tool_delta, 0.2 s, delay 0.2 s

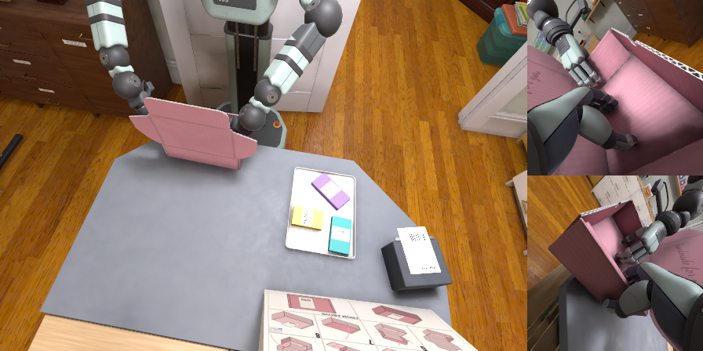R -246 737 511, -6 98 -19, 96 0 -29, 27, tips 13 25 103, 18 64 105, 4 64 105, -10 67 102. L -100 751 497, -1 100 0, 100 2 -4, 59, tips 12 -3 104, 18 -76 105, 4 -75 105, -11 -76 102. Base. Camera 765, 4 88 47, 100 -5 0

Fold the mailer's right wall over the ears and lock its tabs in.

R502499499500500500482t502513497i500493499m500494499r500497500 L504504515500501500499t500499500i500500500m500500500r500500500 B500500500
